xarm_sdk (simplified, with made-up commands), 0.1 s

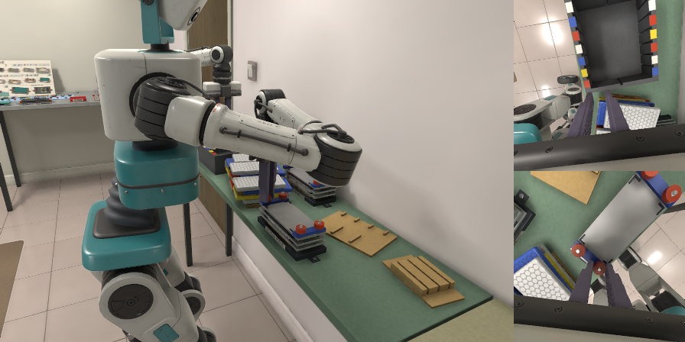R 321 -73 87, -1 0 -100, -76 -65 0, 24. L 300 336 177, 0 0 -100, 99 11 0, 23. Base. Camera 2 -863 500, 32 87 -37, 94 -33 2
right.set_servo_cartesian([320.7, -72.8, 87.2, 179.9, 0.3, -49.2])
right.set_gripper_position(159)
left.set_servo_cartesian([299.5, 335.6, 176.5, 179.9, 0.0, 96.5])
left.set_gripper_position(154)
base.move(0.0, 0.0, 0.0)

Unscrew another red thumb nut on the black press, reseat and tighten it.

right.set_servo_cartesian([320.7, -72.8, 87.4, 179.9, 0.3, -20.2])
right.set_gripper_position(120)
